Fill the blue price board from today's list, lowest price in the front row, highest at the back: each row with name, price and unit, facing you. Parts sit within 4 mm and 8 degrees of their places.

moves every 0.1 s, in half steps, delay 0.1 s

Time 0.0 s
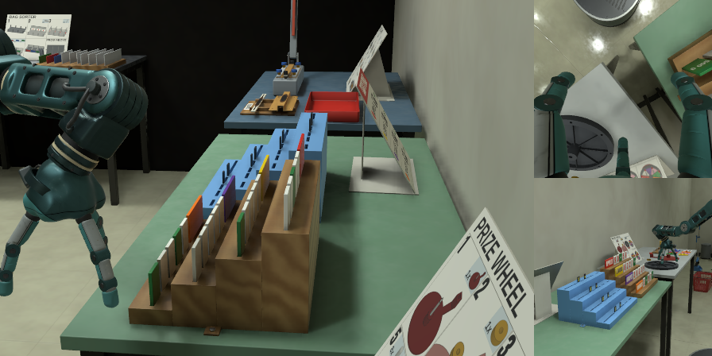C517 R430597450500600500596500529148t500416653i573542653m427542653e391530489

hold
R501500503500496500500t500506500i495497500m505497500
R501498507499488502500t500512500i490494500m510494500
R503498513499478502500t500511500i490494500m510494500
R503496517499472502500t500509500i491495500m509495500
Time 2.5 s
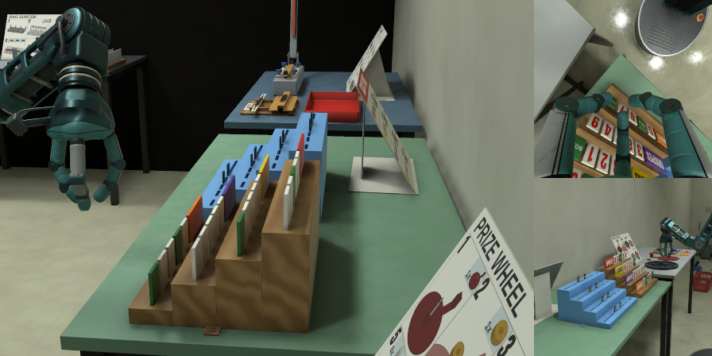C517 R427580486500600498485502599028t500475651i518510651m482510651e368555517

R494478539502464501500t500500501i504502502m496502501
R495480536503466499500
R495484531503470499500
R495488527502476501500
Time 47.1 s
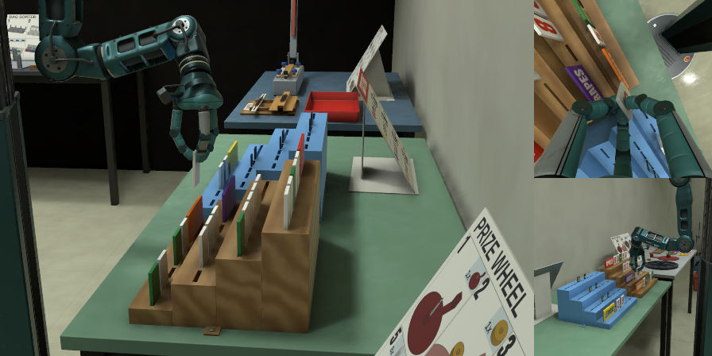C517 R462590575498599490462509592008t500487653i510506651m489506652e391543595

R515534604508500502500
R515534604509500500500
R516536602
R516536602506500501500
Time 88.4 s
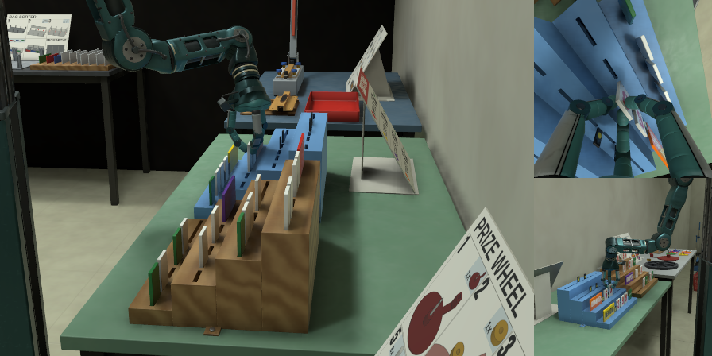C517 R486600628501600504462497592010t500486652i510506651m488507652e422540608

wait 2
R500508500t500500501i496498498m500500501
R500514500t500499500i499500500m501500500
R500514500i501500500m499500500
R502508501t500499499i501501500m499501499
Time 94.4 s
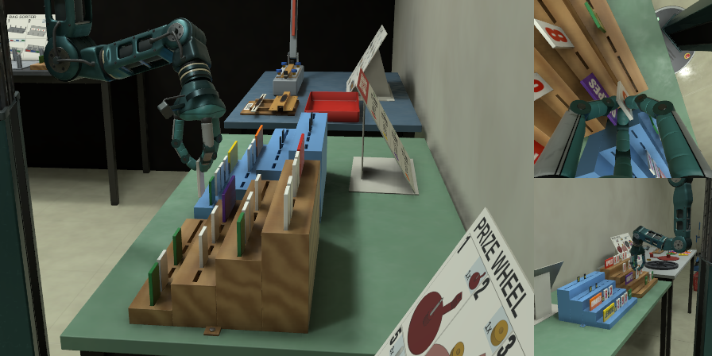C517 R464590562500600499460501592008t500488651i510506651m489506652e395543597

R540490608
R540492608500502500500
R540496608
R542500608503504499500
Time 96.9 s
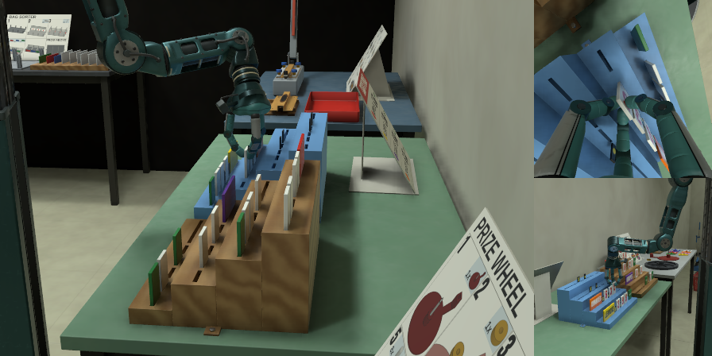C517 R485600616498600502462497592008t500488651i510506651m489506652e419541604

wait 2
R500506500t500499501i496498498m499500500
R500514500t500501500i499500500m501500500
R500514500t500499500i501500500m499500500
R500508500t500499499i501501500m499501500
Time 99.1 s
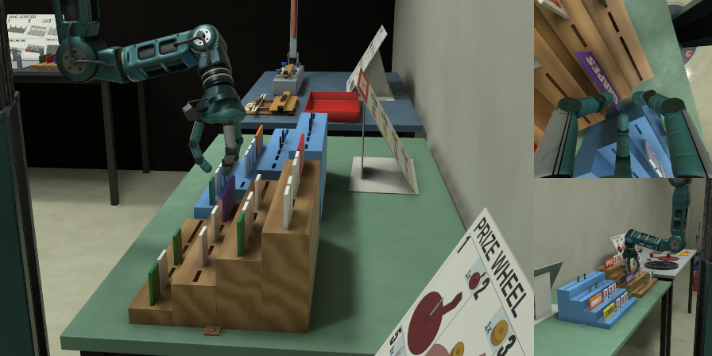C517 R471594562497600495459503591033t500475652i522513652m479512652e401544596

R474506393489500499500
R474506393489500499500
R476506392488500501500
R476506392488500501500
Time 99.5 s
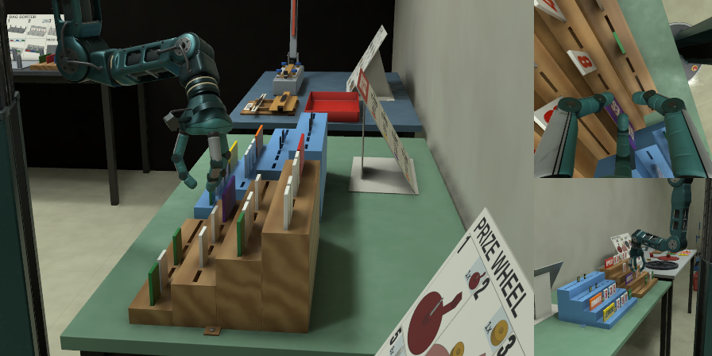C517 R465595539497599489459509591033t500475652i522513652m479512652e402544595

R476504392489500499500
R476506392491502500500
R475508391491502500500
R474510393491502500500
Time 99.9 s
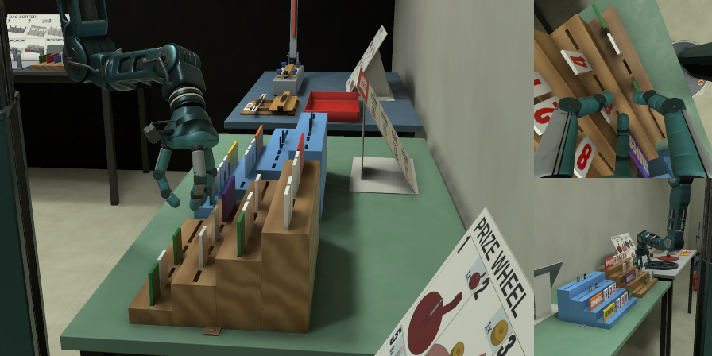C517 R460596517497599483460514591033t500475652i522513652m479512652e408543589

R471518393491502500500
R471528398
R472538410496500500500
R474546422
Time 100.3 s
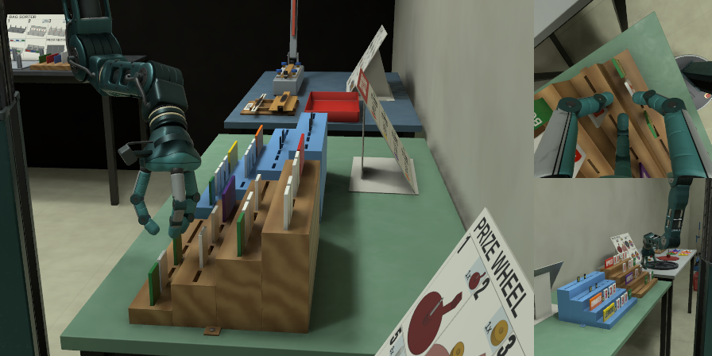C517 R454601498497598480461517590033t500475652i522513652m479512652e411542581

R481552445
R489550465
R496542485
R500532496
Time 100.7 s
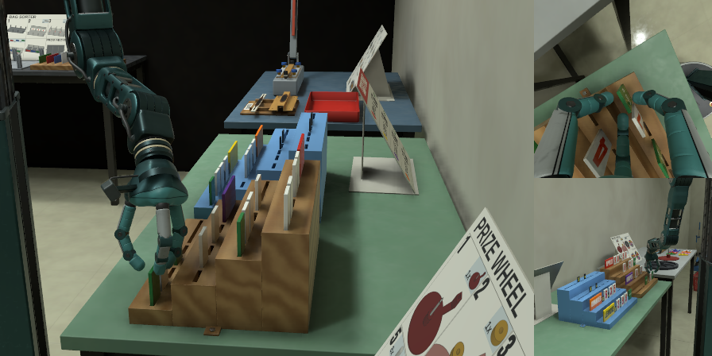C517 R450612487497598479461518590033t500475652i522513652m479512652e415539570

R502518501
hold
hold
hold
Rt500506502i495497501m505497501
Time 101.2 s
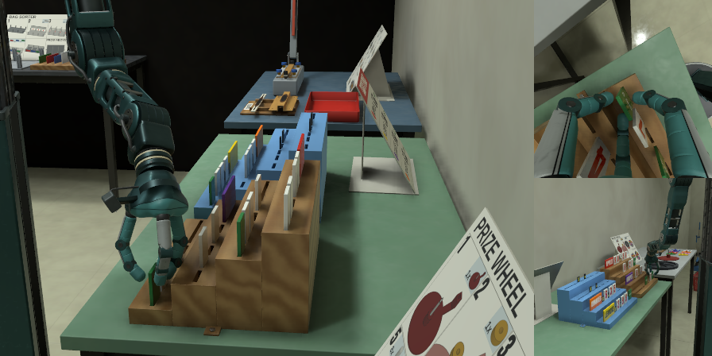C517 R451614487497598479461519590033t500475652i522513652m479512652e415538570

Ri493496499
Rt500507501i493496499
Rt500507499i491495497m506496499
Ri492495497
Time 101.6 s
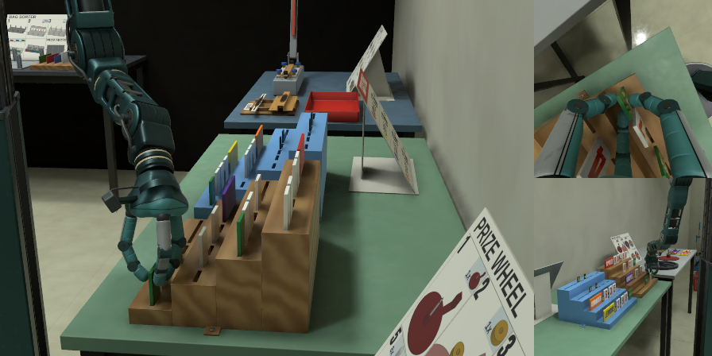C517 R451614487497598479461519590019t500483653i514508652m484509653e415538570

Ri492495497
Ri492495497
Rt500502499i492495496m503498499
Rt500503499m505497499
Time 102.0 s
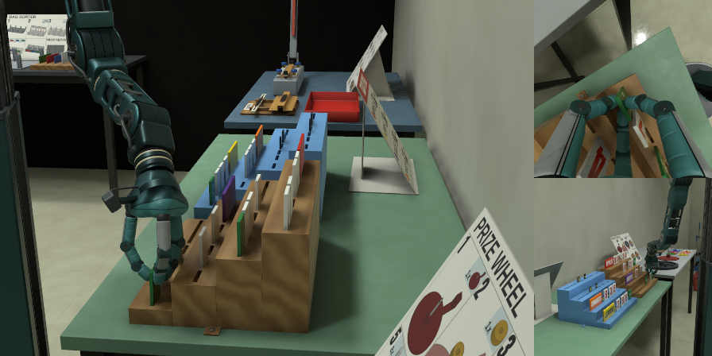C517 R451614487497598479461519590012t500485653i510506651m486508653e415538570

Rt500504498m506497499
Rt500505498m507496498
Rt500505497m507496497
R500498500t500506497m506496496
R500484500
R500466500
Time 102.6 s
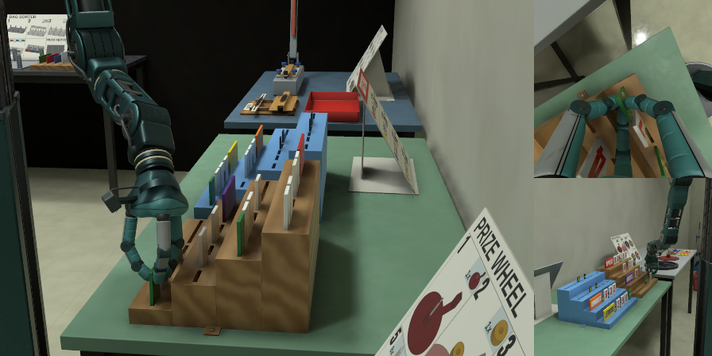C517 R451613487497598479461518590009t500487652i510506651m489507653e415538570

R499442502498500499500
R502422505
R504404513495500502500
R507396522492500503500
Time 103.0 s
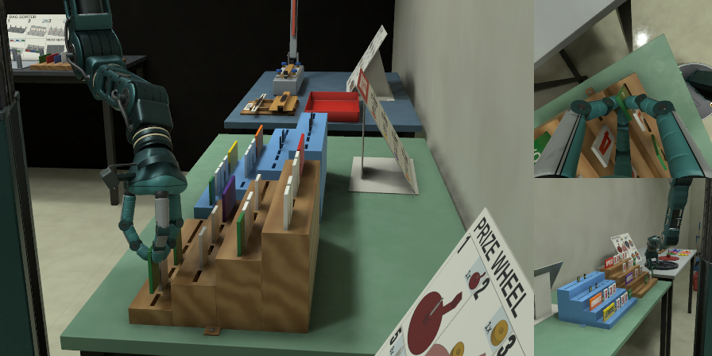C517 R451600488498597477461520590009t500487652i510506651m489506652e413540575

R513400540490500502500
R519414559488502501500
R524440582487502503500
R526464599489500504500
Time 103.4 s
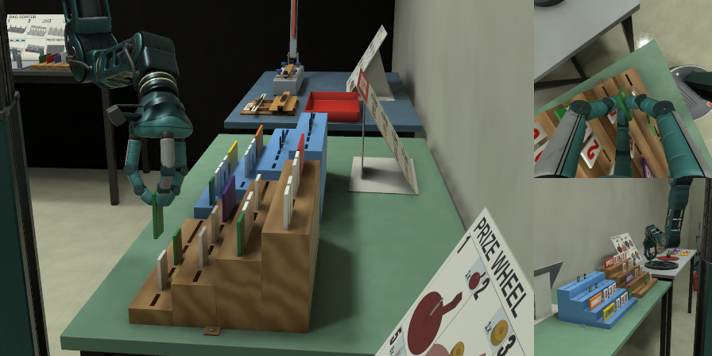C517 R454581497497595469461527588008t500487652i510506651m489506652e410542584

R525488609492500503500
R525500614493500501500
R525508611495500502500
R525510611497500501500
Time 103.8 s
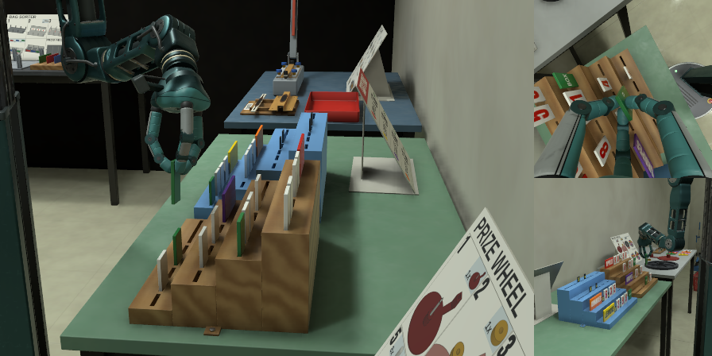C517 R458578517495593464461532586008t500487652i510506651m489506652e404544593

R526510612
R526510612
R526510612504500500500
R525510609507500499500
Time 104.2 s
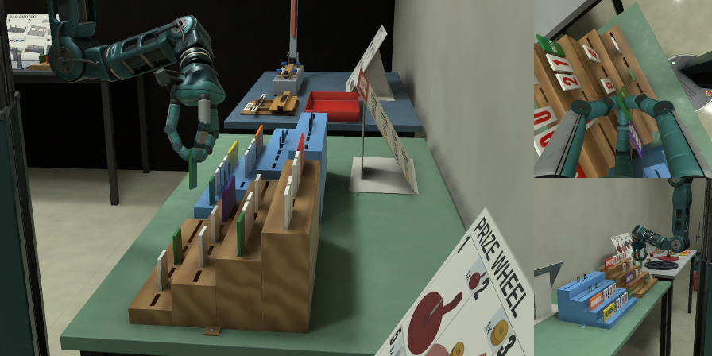C517 R464579542495592462461533586008t500487652i510506651m489506652e397544597

R527512610512500499500
R530514609513500500500
R533516608513500500500
R535520608513500500500
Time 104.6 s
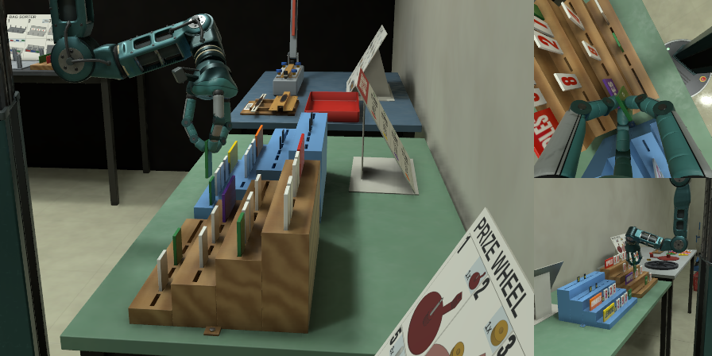C517 R469581562496594467461529587008t500487652i510506651m489506652e399544596

R538524607514500498500
R540528603514500498500
R539532596512500499500
R537536586
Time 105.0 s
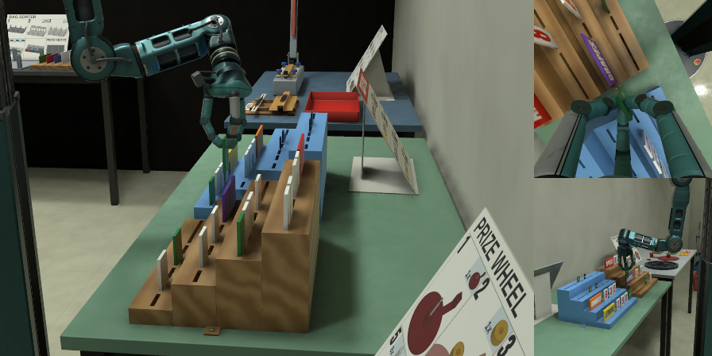C517 R476586584497597475461522590008t500487652i510506651m489506652e408543598

R529538566504500500500
R522538549
R512534526
R504528509
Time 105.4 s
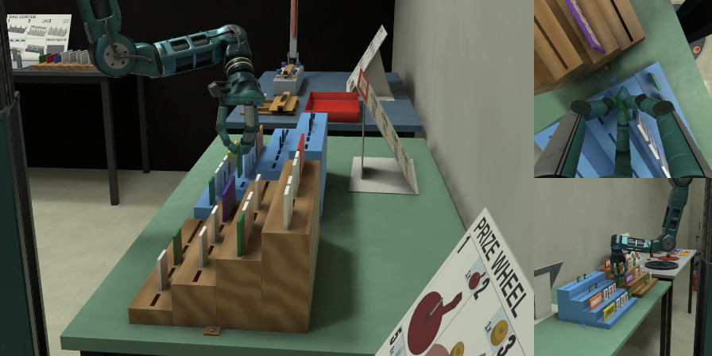C517 R483595600497598478461519590008t500487652i510506651m489506652e417542603

R501516503
hold
R500500500
hold
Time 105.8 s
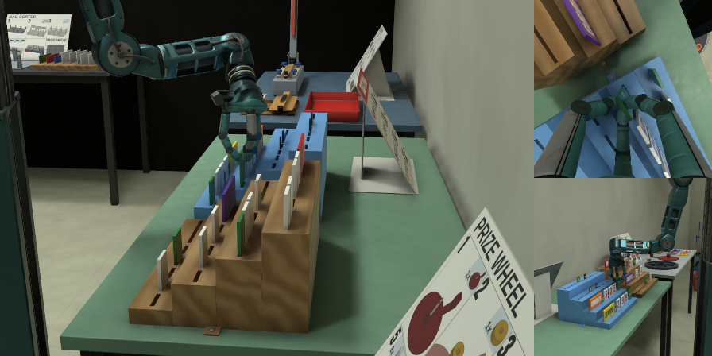C517 R483598600497598479461519590008t500487652i510506651m489506652e417542603

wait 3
R501502498
R501506498
R500510500
R502512501
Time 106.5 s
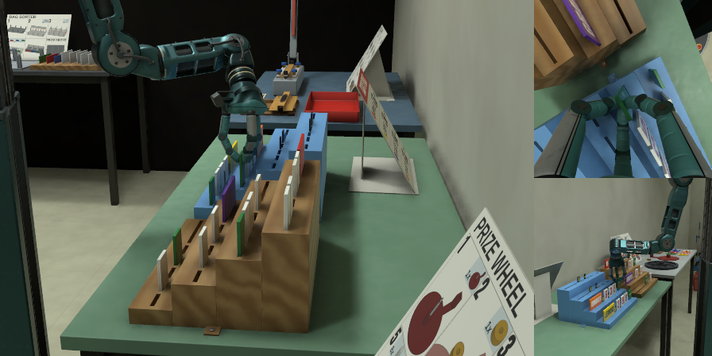C517 R483598600497598479461519590008t500487652i510506651m489506652e417542603

R502510501
R500506500
hold
hold
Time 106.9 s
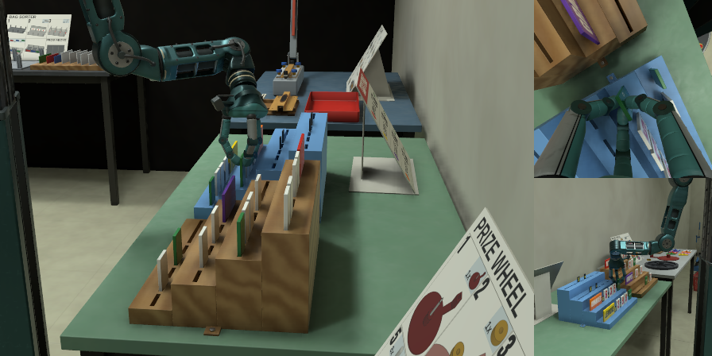C517 R483600600497598479461519590008t500487652i510506651m489506652e417542603

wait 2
R500508500t500499500i496498498m499500500
R500514500t500499500i499500500m501500500
R500514500i501500500m499500500
R500508500t500499500i501501500m499501500
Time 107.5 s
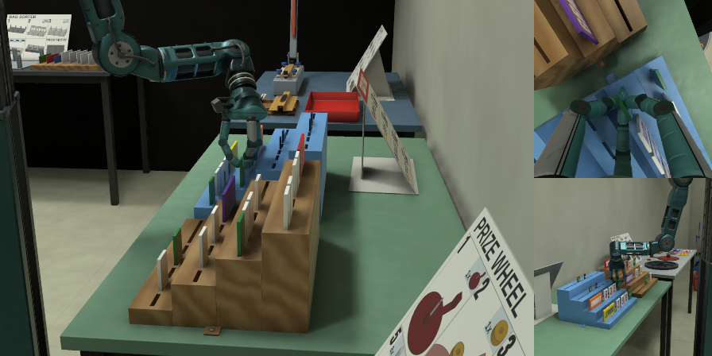C517 R483602600497598479461519590010t500486652i511506651m488507653e417542603

Rt500498500i502501500m498501500
R500498500t500497500i502501500m497502500
R500488500t500491500i509505500m492505500
R501474498t500491501i508505501m492505500
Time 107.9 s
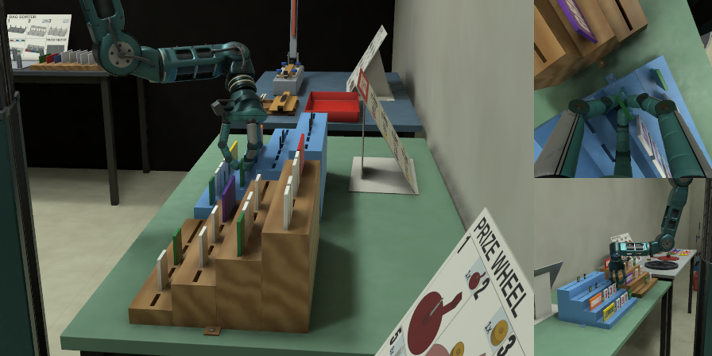C517 R483603600497598479461519590014t500484652i513508651m487508653e417542603

R507458490t500493500
R515444479t500497500
R529434465505500498500
R538428452512500499500
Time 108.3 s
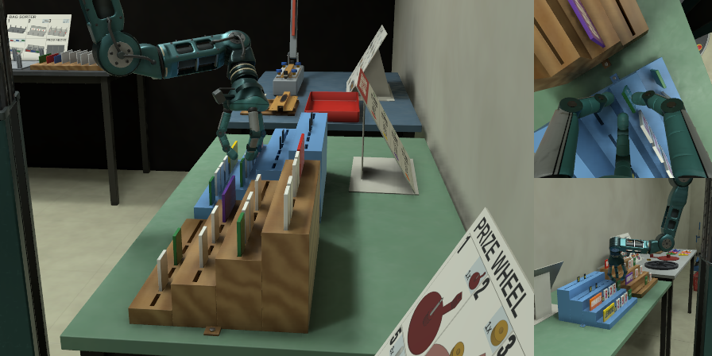C517 R485593597497598479461518590032t500475652i521512652m479512653e418542602

R545428442516500499500
R546430436519500498500
R549434430524500497500
R549440426525500495500
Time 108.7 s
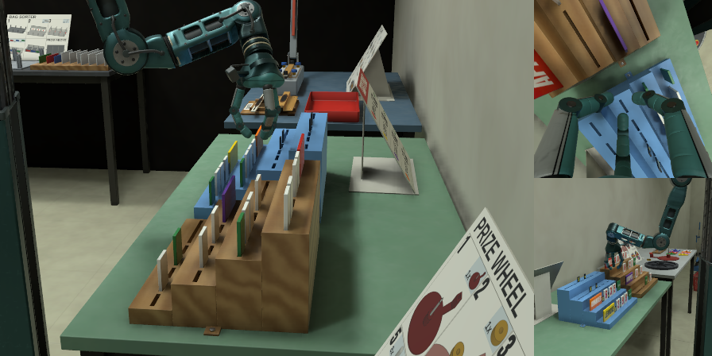C517 R494578585499600492462507592033t500475652i521512652m479512653e427540598

R550448420525500495500
R547458416524500497500
R545472411521500497500
R543488410517500497500
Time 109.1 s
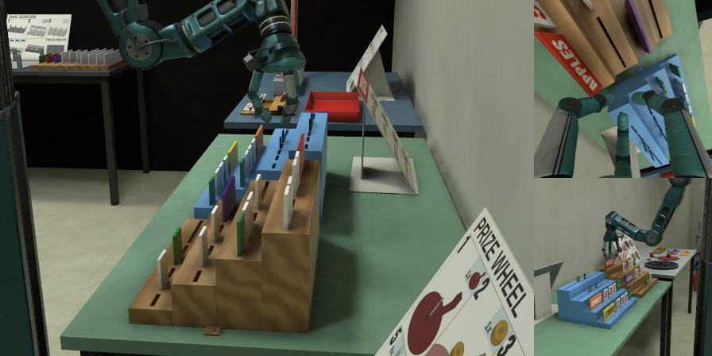C517 R504568569501599511462491592033t500475652i521512652m479512653e438534588

R536512420510500498500
R528534436
R517548462501500498500
R507550481
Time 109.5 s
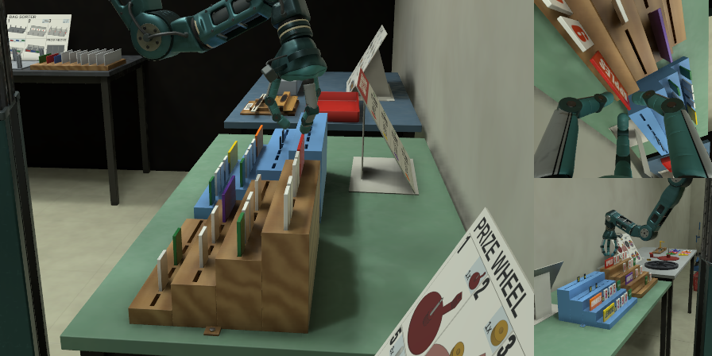C517 R511571555501598517461484591033t500475652i521512652m479512653e444531581

R503542495
R500530500
R500516500
hold
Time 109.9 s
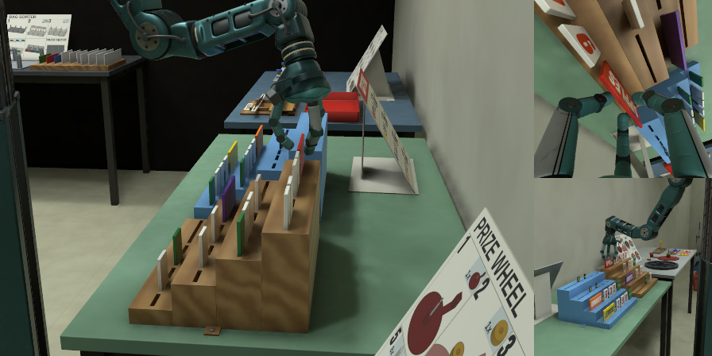C517 R512580552502598518461484591033t500475652i521512652m479512653e443531580

hold
hold
Rt500506501i495497501m505497501
Ri493496499
Rt500507501i493496499
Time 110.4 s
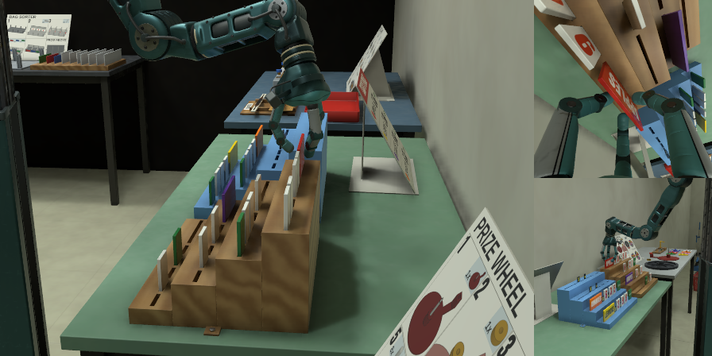C517 R512580552502598517461485591028t500478653i519511653m480511653e443531580

Rt500507500i491495497m506496499
Rt500505499i492495497
Ri492495497
Rt500502499i492495496
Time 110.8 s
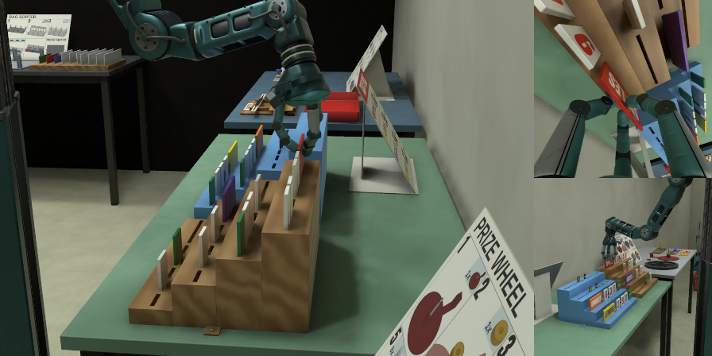C517 R512580552502598517461485591013t500485653i511506651m486508653e443531580

Rt500503499i491495495m503498499
Rt500504498m505497498
Rt500505498m506496498
Rt500505498m507496498
Rt500506498m508496497
R499496502
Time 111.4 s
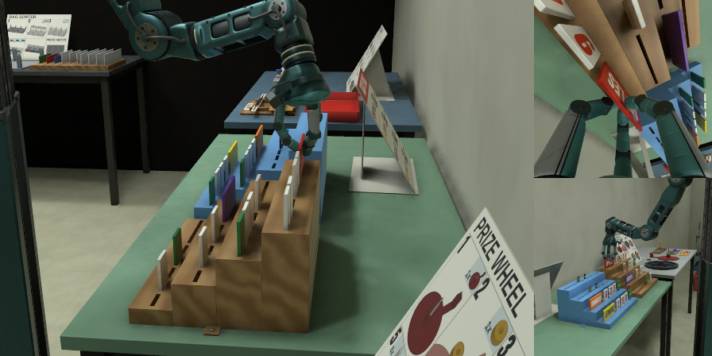C517 R512580552502598517461485591010t500486653i510506650m488507653e443531580

R500484500
R499468502
R496446512
R493432528
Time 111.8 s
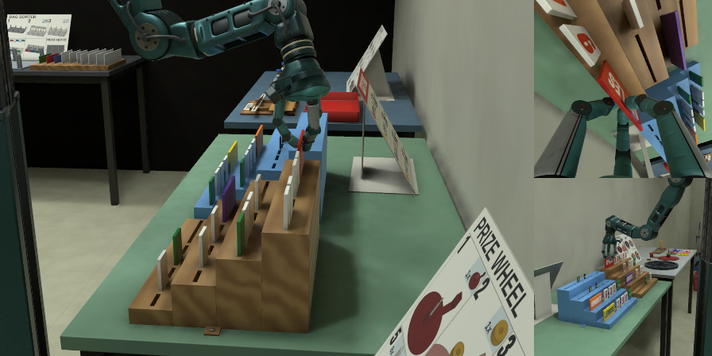C517 R512575553502598517461485591009t500487652i510506651m489507653e443531581

R489436557
R488452586
R491476606502498501500
R497494613502496501500
